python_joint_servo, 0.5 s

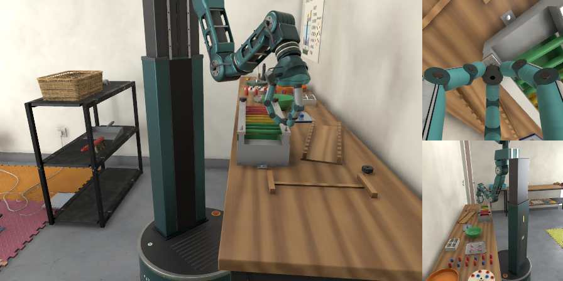R joints 7 19 107 -10 -87 -168, 518 -73 130, 0 0 -100, -93 38 0, 22, tips 0 -19 152, 17 10 152, -17 10 152. Torso joints 712. Base. Camera 1011 -737 355, -73 60 -33, 64 77 -1
arm.servo_j([0.125, 0.330, 1.871, -0.167, -1.522, -2.929])
arm.gripper.move(0.022)
arm.move_thumb(0.000, -0.019, 0.152)
arm.move_index(0.017, 0.010, 0.152)
arm.move_middle(-0.017, 0.010, 0.152)
torso.move(0.712)
base.move(0.000, 0.000, 0.000)

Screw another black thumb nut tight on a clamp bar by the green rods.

arm.servo_j([0.113, 0.318, 1.836, -0.219, -1.489, -2.853])
arm.gripper.move(0.006)
arm.move_thumb(0.000, -0.011, 0.149)
arm.move_index(0.009, 0.004, 0.148)
arm.move_middle(-0.009, 0.004, 0.148)
